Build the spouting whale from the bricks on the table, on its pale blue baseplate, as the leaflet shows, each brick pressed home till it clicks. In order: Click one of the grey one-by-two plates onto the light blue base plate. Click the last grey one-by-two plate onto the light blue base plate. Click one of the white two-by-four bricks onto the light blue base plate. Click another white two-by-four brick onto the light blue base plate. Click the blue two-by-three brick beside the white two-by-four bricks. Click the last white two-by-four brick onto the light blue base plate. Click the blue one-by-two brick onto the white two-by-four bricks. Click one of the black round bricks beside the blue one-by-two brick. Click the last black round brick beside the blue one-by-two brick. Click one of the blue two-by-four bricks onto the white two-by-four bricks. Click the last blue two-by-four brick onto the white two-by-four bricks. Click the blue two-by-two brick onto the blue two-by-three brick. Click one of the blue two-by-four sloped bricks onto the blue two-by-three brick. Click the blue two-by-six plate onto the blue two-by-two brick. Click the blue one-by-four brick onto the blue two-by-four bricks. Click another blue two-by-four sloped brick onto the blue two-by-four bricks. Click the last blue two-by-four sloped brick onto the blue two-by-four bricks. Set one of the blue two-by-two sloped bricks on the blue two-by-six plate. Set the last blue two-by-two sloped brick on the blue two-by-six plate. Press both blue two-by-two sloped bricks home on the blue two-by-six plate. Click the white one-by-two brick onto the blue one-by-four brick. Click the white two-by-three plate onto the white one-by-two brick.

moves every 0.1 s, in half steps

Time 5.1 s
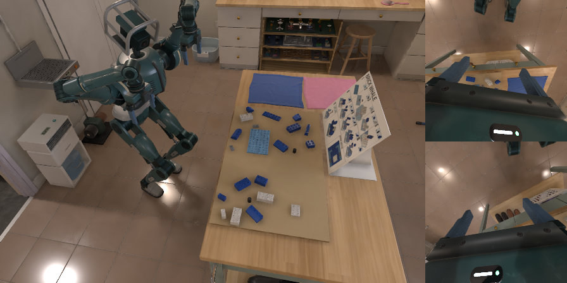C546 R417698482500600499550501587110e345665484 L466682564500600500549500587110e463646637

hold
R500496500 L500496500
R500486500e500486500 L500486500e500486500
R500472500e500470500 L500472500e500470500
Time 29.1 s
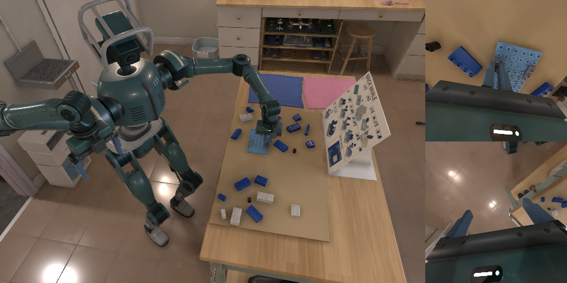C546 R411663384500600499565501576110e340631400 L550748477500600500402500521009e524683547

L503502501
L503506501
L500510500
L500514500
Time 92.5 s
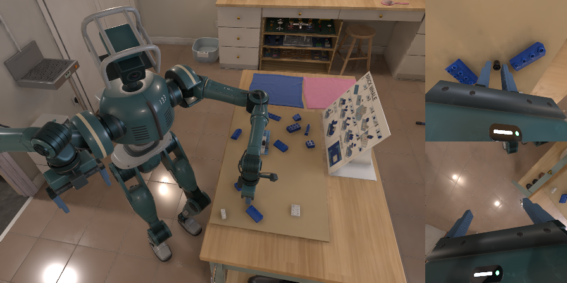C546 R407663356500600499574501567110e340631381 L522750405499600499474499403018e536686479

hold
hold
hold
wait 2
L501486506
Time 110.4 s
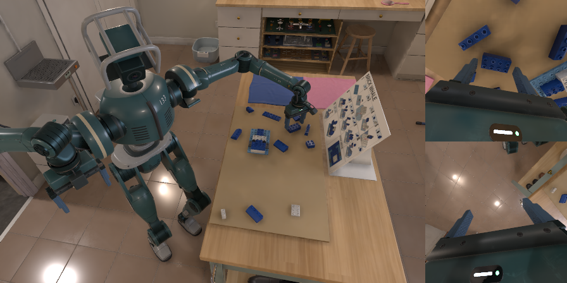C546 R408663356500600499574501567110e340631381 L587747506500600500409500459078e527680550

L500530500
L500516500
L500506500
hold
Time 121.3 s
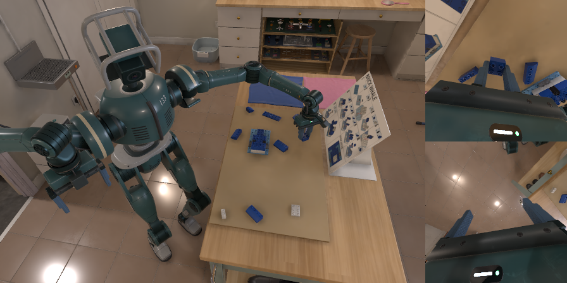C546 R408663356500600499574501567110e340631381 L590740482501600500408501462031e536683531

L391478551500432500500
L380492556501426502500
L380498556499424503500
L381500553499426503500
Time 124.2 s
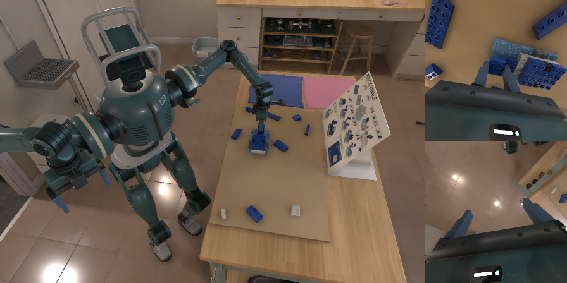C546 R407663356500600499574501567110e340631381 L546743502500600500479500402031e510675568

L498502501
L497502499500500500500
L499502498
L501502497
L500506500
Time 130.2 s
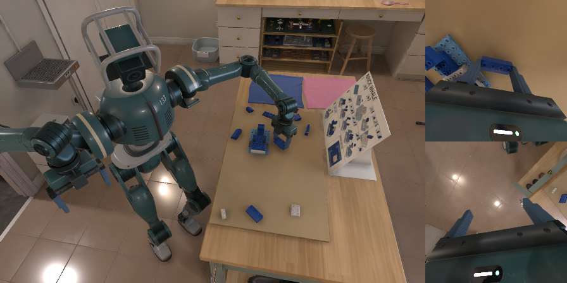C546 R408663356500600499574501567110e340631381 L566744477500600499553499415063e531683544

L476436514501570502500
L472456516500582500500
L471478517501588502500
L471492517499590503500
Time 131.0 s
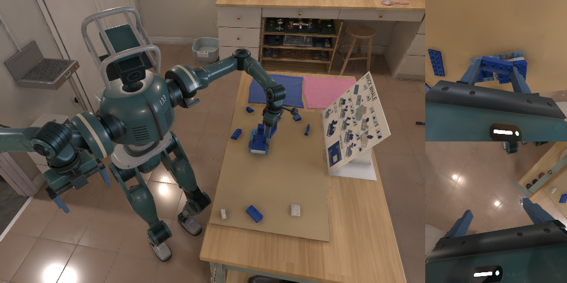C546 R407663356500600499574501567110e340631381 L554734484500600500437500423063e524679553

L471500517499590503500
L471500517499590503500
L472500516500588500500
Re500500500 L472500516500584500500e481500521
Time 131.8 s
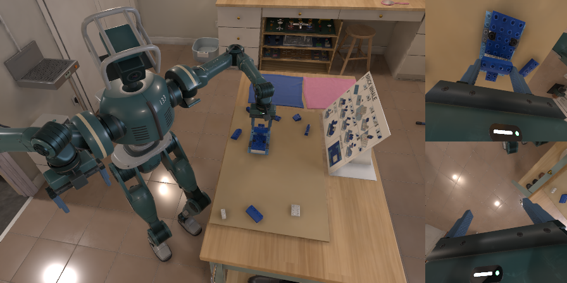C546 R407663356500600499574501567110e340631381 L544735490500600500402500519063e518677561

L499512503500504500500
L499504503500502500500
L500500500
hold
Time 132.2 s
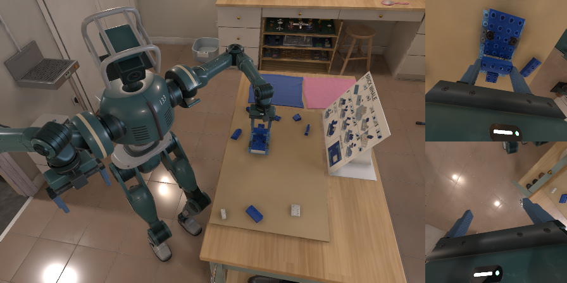C546 R407663356500600499574501567110e340631381 L543736490500600500402500522063e517677561

hold
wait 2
L501506502499500498500
L502514504
L502520504497500499500
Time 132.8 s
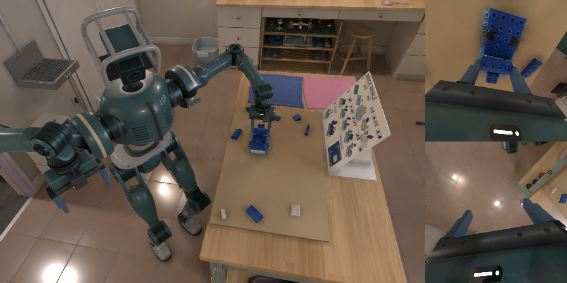C546 R407663356500600499574501567110e340631381 L544737490501600500402501522063e517677561

L501522502
L499518498
L500514496
L501514497
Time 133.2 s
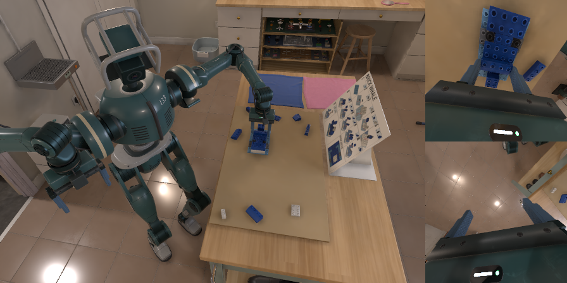C546 R407663356500600499574501567110e340631381 L544741490501600499402501522063e517677561

L500514500
hold
hold
L500504500
hold
hold
L500502500
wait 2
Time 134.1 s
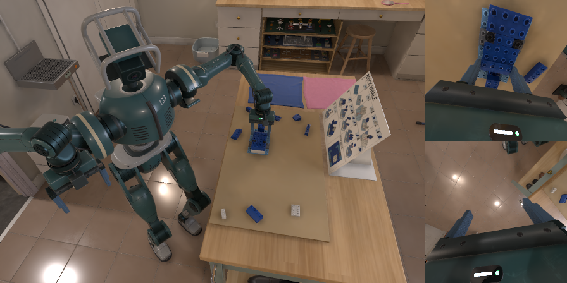C546 R407663356500600499574501567110e340631381 L544743490501600499402501521063e517677561

L497502499
L498506501
L500510500
L500514500
L500518500
L500522500
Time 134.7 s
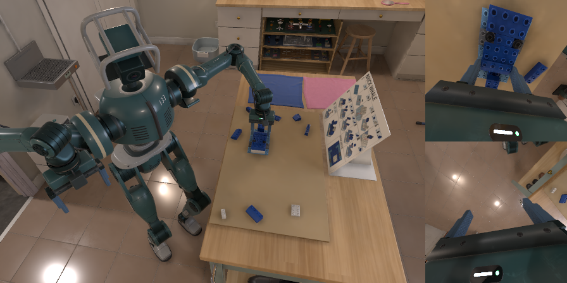C546 R407663356500600499574501567110e340631381 L544743490501600498402501521063e517677561

L500526500
L500526500
hold
hold
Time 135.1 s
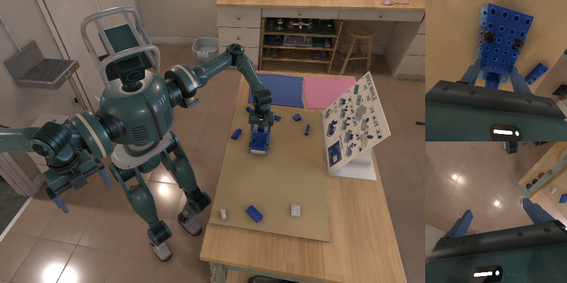C546 R407664356500600499574501567110e340631381 L543744490501600499402501521063e518677561

L500508500500500500500
L500502500500500500510
L500500500
hold
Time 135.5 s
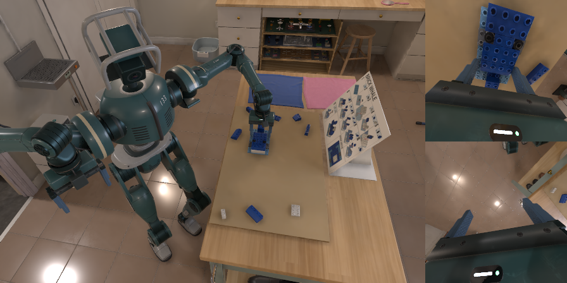C546 R408663356500600499574501567110e340631381 L543744490501600499402501521073e518677561

hold
hold
hold
L500488500
L502476504500496500500
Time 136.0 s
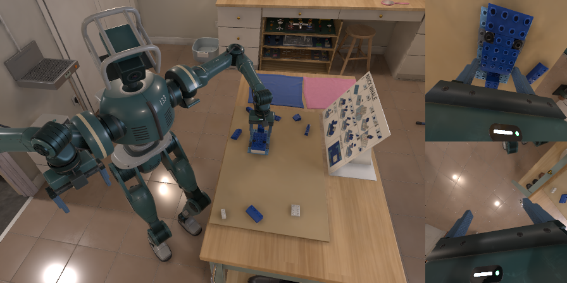C546 R408663356500600499574501567110e340631381 L543743490501600499402501521073e517677561

L509464518500486500500
L517462534500472500500
L529474562500452500500
L539488581500434500473e457498535
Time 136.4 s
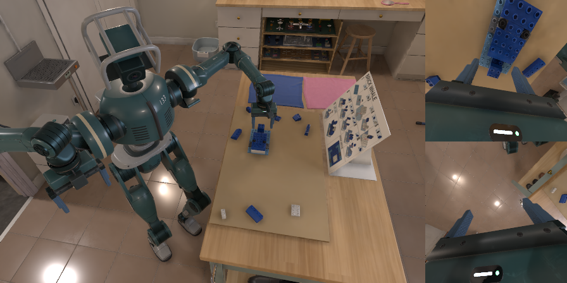C546 R407663356500600499574501567110e340631381 L547736497501600499400501501073e512675565

L544498596501422502500e455498534
L547502602501418502500
L547502602501418502500
L546504595502422499500
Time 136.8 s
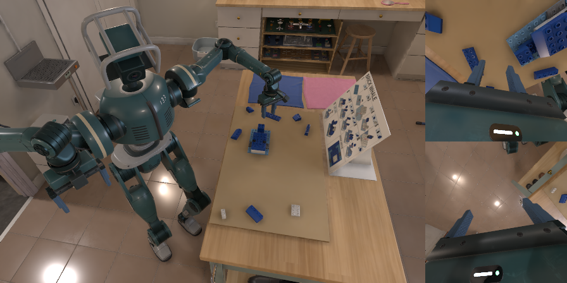C546 R407663356500600499574501567110e340631381 L557736518500600499417500445046e504674572

L537514578502438499500
L527526558500454500500
L516530532500474500500
L507526514502490499500
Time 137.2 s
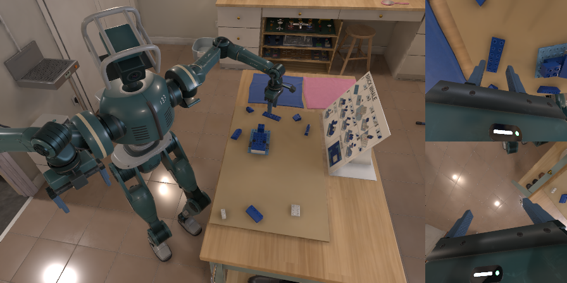C546 R408663356500600499574501567110e340631381 L564741531500600499442499419046e502673573

L502516504502498499500
hold
hold
hold
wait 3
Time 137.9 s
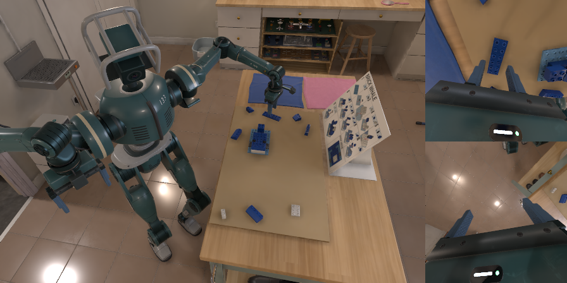C546 R407663356500600499574501567110e340631381 L564743532500600500443500418046e502673572

L501510497
L503524496500502500500e507506496
L502536499e509510495
L503542501
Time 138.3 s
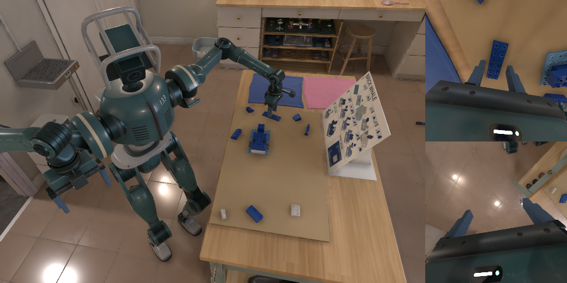C546 R408663356500600499574501567110e340631381 L564748531500600500442500419046e503674572

L500532500
L500520500
hold
L500502500
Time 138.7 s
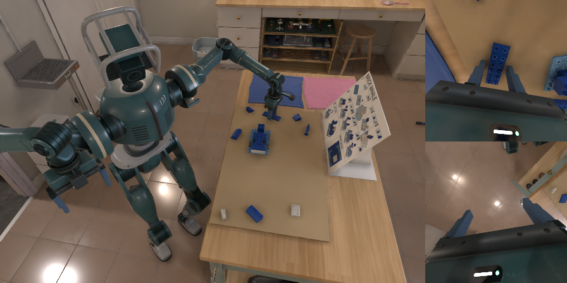C546 R408663356500600499574501567110e340631381 L565752531500600500442500419046e504674571

hold
L500500500500500500460
L500500500500500500460
L500500500500500500460
L500500500500500500463
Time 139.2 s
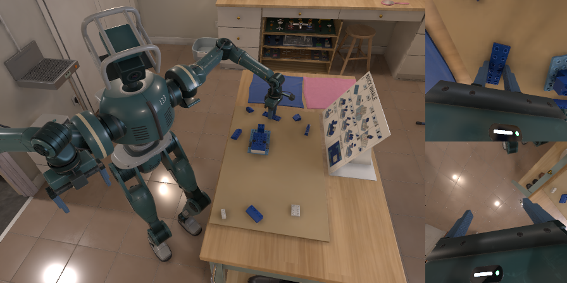C546 R407663356500600499574501567110e340631381 L565752531500600500442500419031e504674571

hold
hold
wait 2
L495486494500498500500
L490468485500494500500
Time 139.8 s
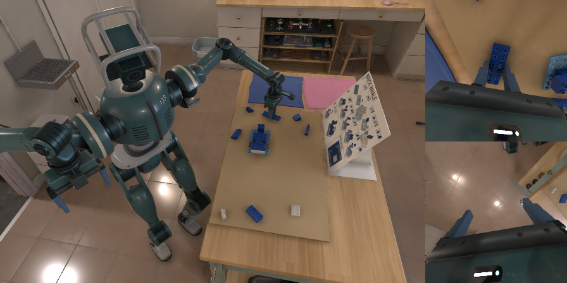C546 R408663356500600499574501567110e340631381 L564750530500600500443500418031e504674571

L477444460500486500500
L460430435500476500500
L446438411500466500500e505506497
L438458399501460502500
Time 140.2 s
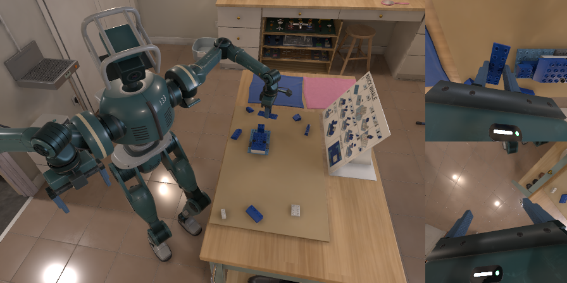C546 R407664356500600499574501567110e340631381 L554737516501600500460500408031e503674572

L445480409501464502500
L455498429501472502500
L474510457498482501500
L488516481498492501500
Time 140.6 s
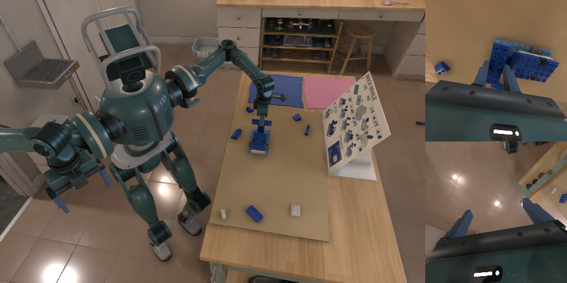C546 R407663356500600499574501567110e340631381 L546737503500600500478500403031e509675568

L497512495
L499504498
hold
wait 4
L500504500500498500500
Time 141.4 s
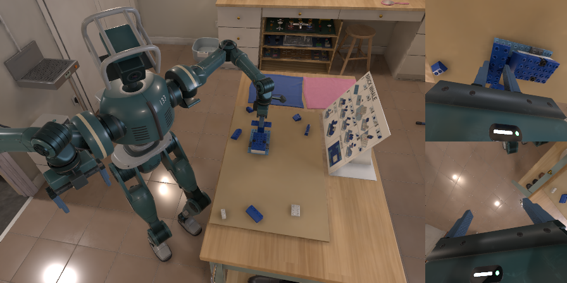C546 R407663356500600499574501567110e340631381 L546738502500600500478500403031e509675568

L502508499
L502510499499498498500
L500510500
hold
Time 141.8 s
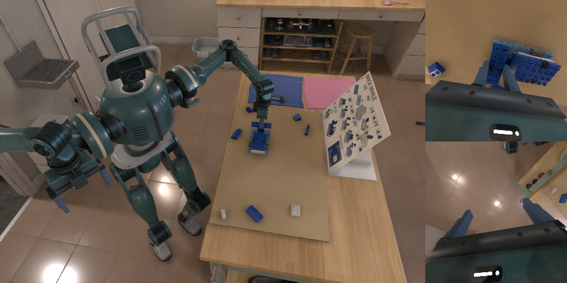C546 R407663356500600499574501567110e340631381 L546740502501600499479499402031e509675568

L500502500
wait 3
L499502498
hold
L502502499
L500502500
L498504501
L500508500
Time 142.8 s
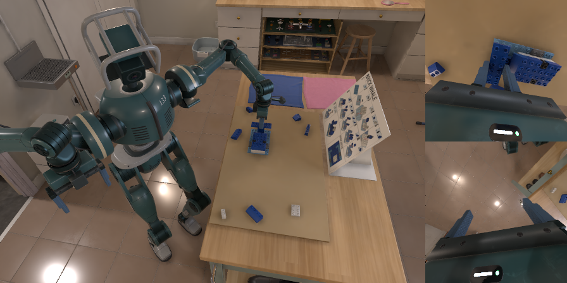C546 R407663356500600499574501567110e340631381 L546740502501600499479499402031e509675568

L500512500
L500518500
L500522500
hold
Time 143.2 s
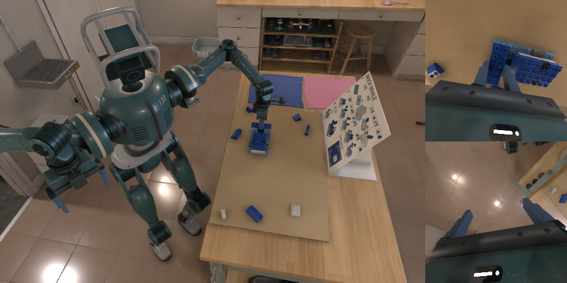C546 R407664356500600499574501567110e340631381 L546741502501600499479499402031e509675568

hold
L500516500501500502500
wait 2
L500510500
L500502500500500500510
L500502500500500500509
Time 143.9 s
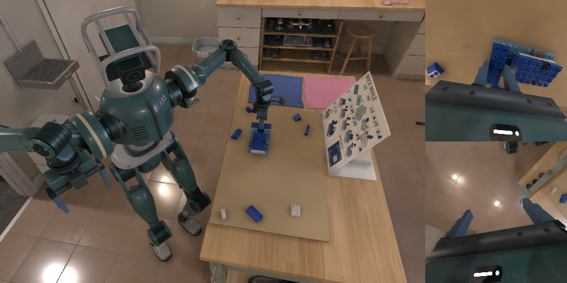C546 R407664356500600499574501567110e340631381 L546741502501600499479500402033e509675568

hold
hold
L498498501
hold
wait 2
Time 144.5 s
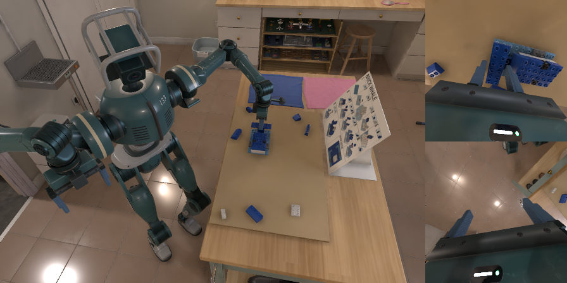C546 R407663356500600499574501567110e340631381 L546741502501600499479500402040e509674568

L504488500
L513474500
L535468498500504500500
L560472499500506500500
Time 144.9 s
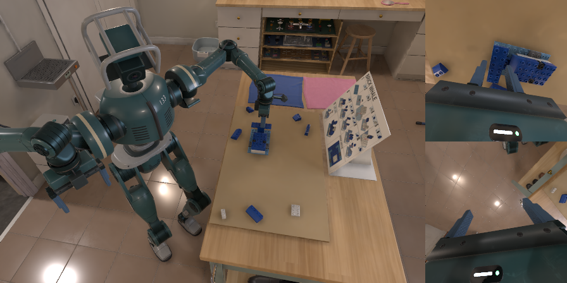C546 R407663356500600499574501567110e340631381 L550737502501600499478500402040e510675567

L591484499501508502500
L614494498501512502538
L625500499500514500500
L628502500500512500500
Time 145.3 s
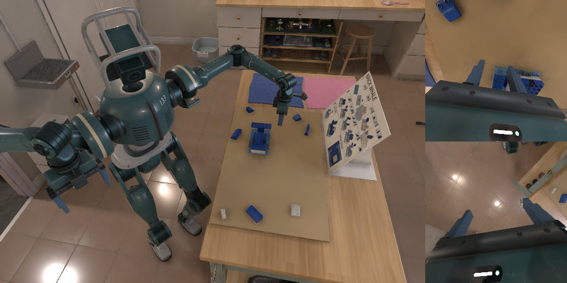C546 R408663356500600499574501567110e340631381 L572734502500600499470499404054e521678558

L627502498502512499500
L623506498502512499500e558516415
L603520499501510497500e547510420
L576534500501508497500
